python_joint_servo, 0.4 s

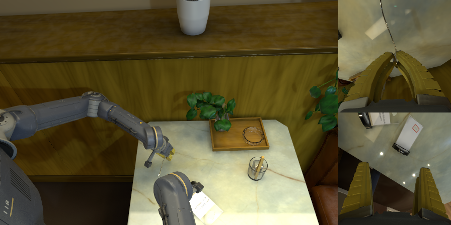R joints 94 36 -100 117 120 -98 98, 507 -146 268, 0 0 -100, 21 -98 0, 110. L joints 49 36 -68 103 77 -114 -43, 595 228 74, 27 16 -95, -63 77 -5, 3. Camera 434 -452 1179, 18 63 -75, 94 -34 -6
right.servo_j([1.644, 0.635, -1.749, 2.034, 2.086, -1.711, 1.705])
right.gripper.move(0.110)
left.servo_j([0.864, 0.627, -1.186, 1.801, 1.349, -1.992, -0.759])
left.gripper.move(0.003)

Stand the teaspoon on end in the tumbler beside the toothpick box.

left.servo_j([0.892, 0.544, -1.259, 1.813, 1.068, -2.073, -0.662])
left.gripper.move(0.000)
